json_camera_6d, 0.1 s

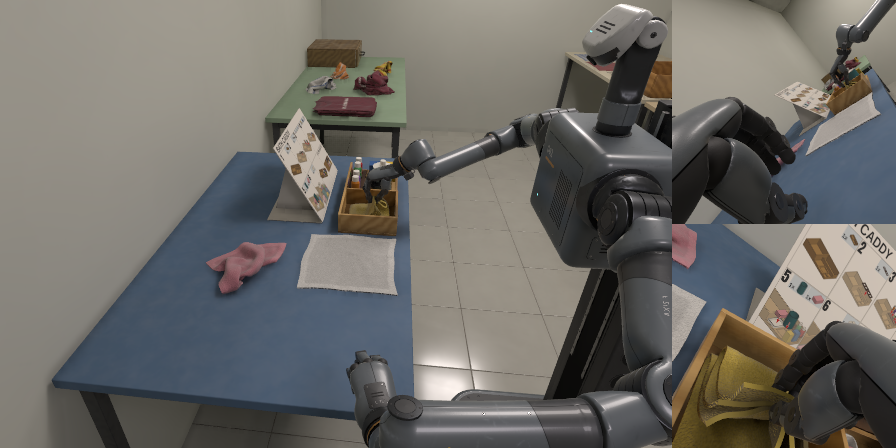R 126 -83 1479, -15 82 56, -92 -32 22, 1, tips 16 39 123, 24 56 124, 6 57 125, -14 43 56. L 59 284 792, -13 35 93, 16 93 -33, 30, tips 17 -24 124, 26 -70 124, 6 -70 124, -13 -40 67. Base. Camera 789, -1 -85 -52
{"right": {"position": [0.126, -0.083, 1.479], "rotation": [-0.358, 0.480, -0.801, -0.922, -0.316, 0.223], "gripper": 0.001, "thumb": [0.016, 0.039, 0.123], "index": [0.024, 0.056, 0.124], "middle": [0.006, 0.057, 0.125], "ring": [-0.014, 0.043, 0.056]}, "left": {"position": [0.059, 0.284, 0.792], "rotation": [0.979, -0.106, 0.175, 0.159, 0.932, -0.326], "gripper": 0.030, "thumb": [0.017, -0.024, 0.124], "index": [0.026, -0.070, 0.124], "middle": [0.006, -0.070, 0.124], "ring": [-0.013, -0.040, 0.067]}, "base": [0.000, 0.000, 0.000]}

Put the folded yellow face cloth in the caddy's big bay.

{"right": {"position": [0.130, -0.079, 1.484], "rotation": [-0.322, 0.488, -0.811, -0.933, -0.310, 0.184], "gripper": 0.000, "thumb": [0.020, 0.064, 0.112], "index": [0.023, 0.043, 0.119], "middle": [0.006, 0.043, 0.118], "ring": [-0.014, 0.043, 0.056]}, "left": {"position": [0.059, 0.284, 0.792], "rotation": [0.979, -0.106, 0.176, 0.159, 0.932, -0.326], "gripper": 0.030, "thumb": [0.017, -0.023, 0.124], "index": [0.026, -0.070, 0.124], "middle": [0.006, -0.070, 0.124], "ring": [-0.013, -0.040, 0.067]}, "base": [0.000, 0.000, 0.000]}
